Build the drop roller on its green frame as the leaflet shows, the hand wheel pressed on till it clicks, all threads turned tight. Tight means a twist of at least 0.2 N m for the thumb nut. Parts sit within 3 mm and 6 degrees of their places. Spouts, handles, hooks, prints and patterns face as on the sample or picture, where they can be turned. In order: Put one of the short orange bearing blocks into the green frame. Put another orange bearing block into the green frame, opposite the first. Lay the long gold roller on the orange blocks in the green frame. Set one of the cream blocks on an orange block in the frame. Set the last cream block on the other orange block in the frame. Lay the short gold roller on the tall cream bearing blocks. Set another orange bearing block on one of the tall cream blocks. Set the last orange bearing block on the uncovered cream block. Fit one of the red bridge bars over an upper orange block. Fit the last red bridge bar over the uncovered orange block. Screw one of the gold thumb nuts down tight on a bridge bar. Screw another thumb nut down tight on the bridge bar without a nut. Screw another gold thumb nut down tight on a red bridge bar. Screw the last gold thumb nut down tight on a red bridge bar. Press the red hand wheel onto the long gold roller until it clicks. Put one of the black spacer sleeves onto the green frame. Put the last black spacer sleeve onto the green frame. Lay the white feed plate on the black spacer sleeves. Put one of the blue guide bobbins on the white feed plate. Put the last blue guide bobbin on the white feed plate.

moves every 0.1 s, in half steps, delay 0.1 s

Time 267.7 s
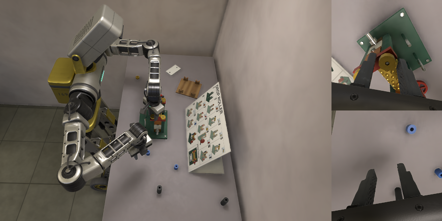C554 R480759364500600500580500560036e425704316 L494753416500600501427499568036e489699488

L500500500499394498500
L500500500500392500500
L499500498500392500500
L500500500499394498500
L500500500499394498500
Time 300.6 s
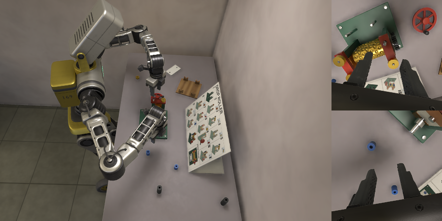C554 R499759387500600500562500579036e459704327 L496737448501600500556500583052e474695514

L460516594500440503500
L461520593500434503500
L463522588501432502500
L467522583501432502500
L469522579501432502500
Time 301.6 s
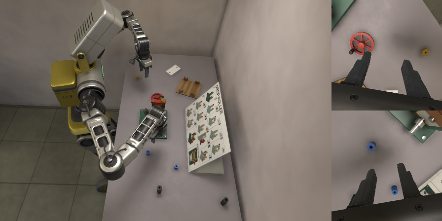C554 R499759387500600500562500579036e459704327 L478748493501600499442501581052e451701557

L471530572500434500500
L471536572500434500500
L471542572501432502500
L471552572501432502500
L471562569500434500500
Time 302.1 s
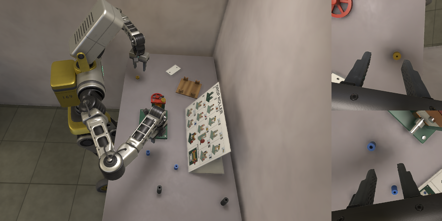C554 R499759387500600500562500579036e459704327 L470758512500600500405500531052e431705571

L475572561500438500500
L480576549500446500500
L488570533501458502500
L492560519501472502500
L496542508502482499500
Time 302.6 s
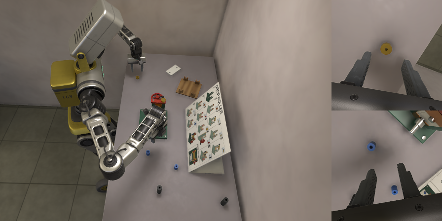C554 R499759387500600500562500579036e459704327 L465777525499600500402499482052e414712576

L498526501502490499500
L500510500
L500504500
hold
hold
L500506500500504500500
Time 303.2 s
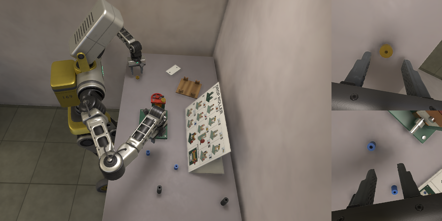C554 R499759387500600500562500579036e459704327 L464782526500600500403500476052e414714576

L502514499500510500500
L502526499500518500500
L502534499500520500500e509506498
L500536500500514500500e507504499
L500534500
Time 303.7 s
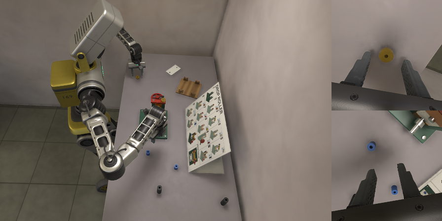C554 R499759387500600500562500579036e459704327 L465787526500600500401500487052e415715575

L500526500
L500516500
L501508502
hold
hold
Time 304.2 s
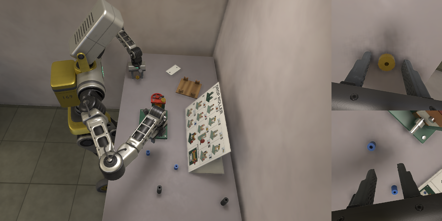C554 R499759387500600500562500579036e459704327 L465793526500600500401500489052e416717575

L499498498500500500460
L499498498500500500460
L500500500500500500460
L501500502500500500476
hold
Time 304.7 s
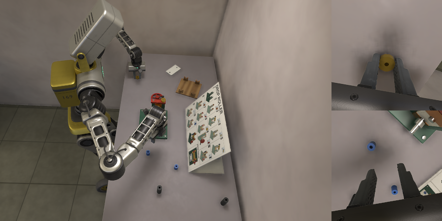C554 R499759387500600500562500579036e459704327 L465793526500600500401500489024e416717575

hold
L500490500
L499474498500498500500
L501448494500492500500
L504426489500484500500
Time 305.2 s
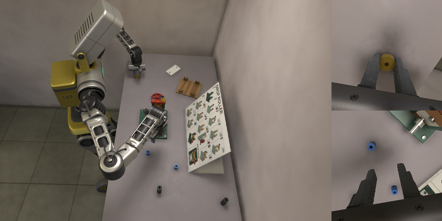C554 R499759387500600500562500579036e459704327 L465790526500600500401500489024e415716575

L512412473500474500500
L518410455500466500500
L524418437500460500500e569472483
L528426426498456501500
L530436417498452501500
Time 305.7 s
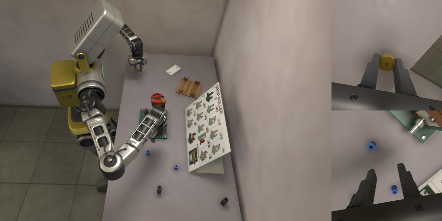C554 R499759387500600500562500579036e459704327 L468768517501600500407501464024e424710574

L534446411500450500500
L536454407500448500500
L537460406500446500500
L536464404500446500500e584466425
L535468403500446500500
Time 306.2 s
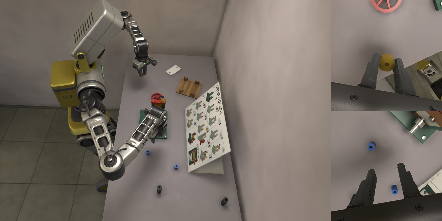C554 R499759387500600500562500579036e459704327 L477754493500600500433500426024e449704559

L536470402499448498500
L539472402499450498500
L539474402500452500500
L538478403500458500500
L534484408499466498500
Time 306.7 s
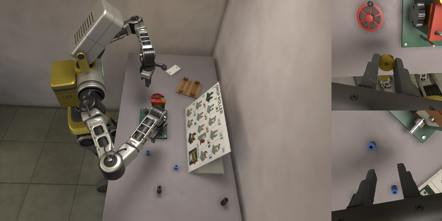C554 R499759387500600500562500579036e459704327 L487746466499600500475500403024e467696535

L530490419499472498500
L524502440500480497500
L516512459500488497500
L509518480499494498500
L502518493
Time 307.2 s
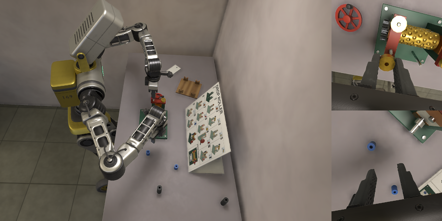C554 R499759387500600500562500579036e459704327 L494745447500600501498501400024e473694516

L500512500
hold
hold
hold
L500502500
L502504499
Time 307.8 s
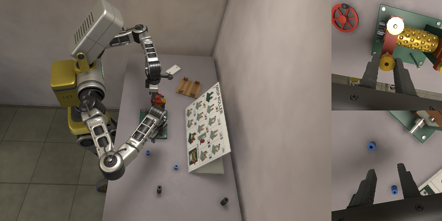C554 R499759387500600500562500579036e459704327 L494747446500600500498500400024e473695515

L500506497
L499508498
L500510500
L500510500
L500508500
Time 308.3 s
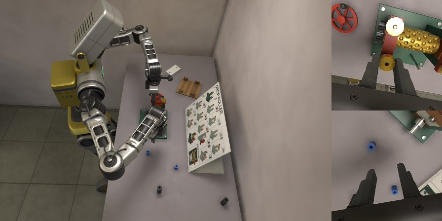C554 R499759387500600500562500579036e459704327 L494750446500600500498500400024e474696515

L500508500
L500508500
L500508500
L500510500501500502500
L500510500
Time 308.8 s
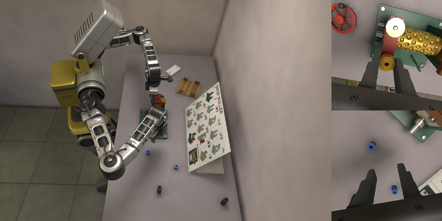C554 R499759387500600500562500579036e459704327 L494752446500600500498500400024e474697515

L500506500
L500502500
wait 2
L500502500500522500500
L500500500499548498500
L499500498500576500500
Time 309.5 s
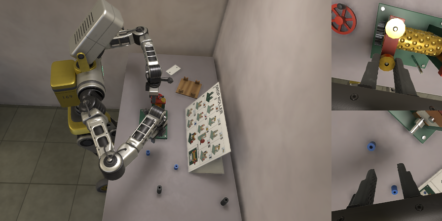C554 R499759387500600500562500579036e459704327 L494753446500600500492500400024e474698515

L499500498500598500500
L500502500498608501500
L500502500498608501500
L500502500500608500500
L500502500500610500500
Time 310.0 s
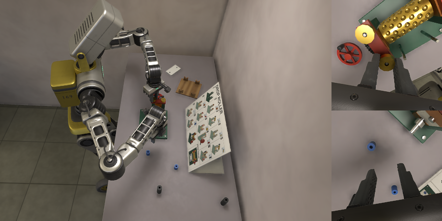C554 R499759387500600500562500579036e459704327 L494753446500600500419500441024e474700515

L500502500500610500500
L500502500500608500500
L500502500500608500500
L500502500500610500500
L500502500500610500500
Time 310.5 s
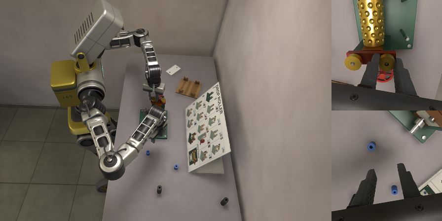C554 R499759387500600500562500579036e459704327 L494753446500600500407500537024e474702515

L500502500500608500500
L500502500501608502500
L500502500501610502500
L500502500500610500500
L500502500500608500500
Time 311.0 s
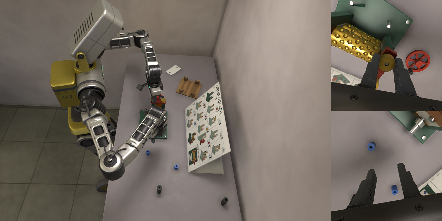C554 R499759387500600500562500579036e459704327 L494753446500600500482500598024e474703515

L500502500500608500500
L500502500500610500500
L500502500500610500500
L500502500500602500500
L500502500500564500500
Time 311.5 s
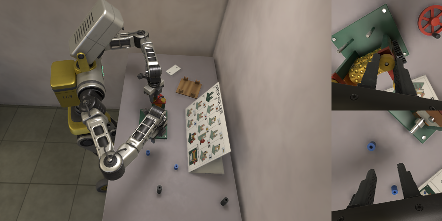C554 R499759387500600500562500579036e459704327 L494753446500600500574500568024e474704515

hold
L500502500500504500500
hold
hold
L500502500500498500512
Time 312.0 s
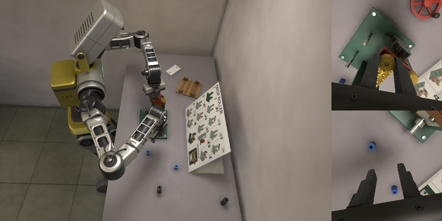C554 R499759387500600500562500579036e459704327 L494753446500600500590500544024e474704515

hold
hold
hold
L500500500500496500500
L500498500500478500500
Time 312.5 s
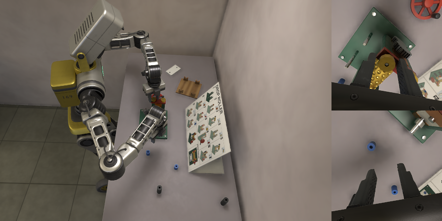C554 R499759387500600500562500579036e459704327 L494753446500600500589500545036e474705515

L500496500500454500500
L500496500500426500500
L500498500500404500500
L500500500500394500500
L502500499500392500500
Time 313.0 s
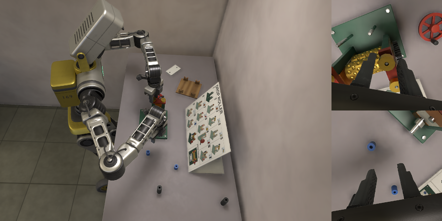C554 R499759387500600500562500579036e459704327 L494753446500600500547500588036e474704515

L500500500500394500500
L500500500500394500500
L500500500500392500500
L500500500500392500500
L500500500500392500500
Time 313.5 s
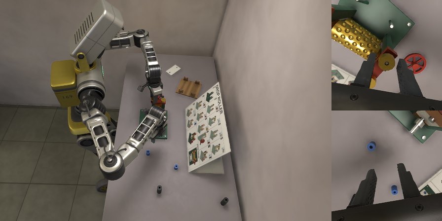C554 R499759387500600500562500579036e459704327 L494753446500600500452500588036e474703515

L500500500500392500500
L500500500500392500500
L500500500500392500500
L500500500500392500500
L500500500500392500500
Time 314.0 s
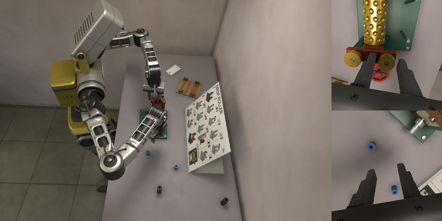C554 R499759387500600500562500579036e459704327 L494753446500600500400500507036e474701515

L500500500500392500500
L500500500500392500500
L500500500500392500500
L500500500500394500500
L500500500500394500500
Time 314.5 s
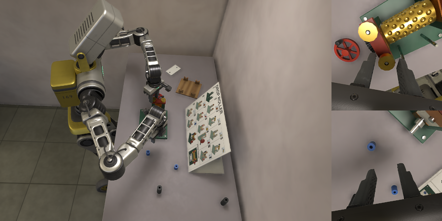C554 R499759387500600500562500579036e459704327 L494753446500600500440500420036e474700515

L500500500500392500500
L500500500500392500500
L500500500500392500500
L500500500500392500500
L500500500500392500500
